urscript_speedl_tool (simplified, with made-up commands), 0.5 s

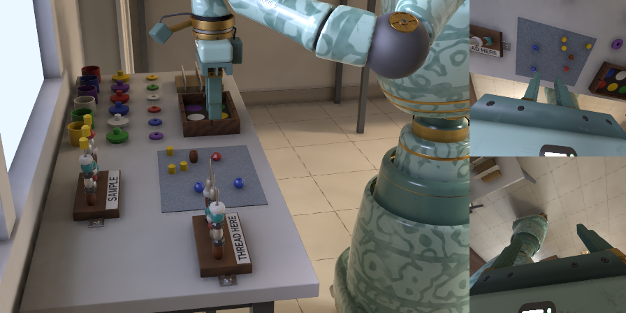R 128 243 1639, 0 100 0, -2 0 100, 110. L -37 388 969, -1 100 -1, -14 1 99, 28. Camera 520, 0 44 90, 100 1 0

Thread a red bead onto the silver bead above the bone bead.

right: speedl(in_tool([0.000, 0.000, 0.000, 0.00, 0.00, 0.00]), a=5)
right: rq_move(0)
left: speedl(in_tool([-0.016, 0.118, 0.157, 0.00, 0.00, 0.00]), a=5)
left: rq_move(189)
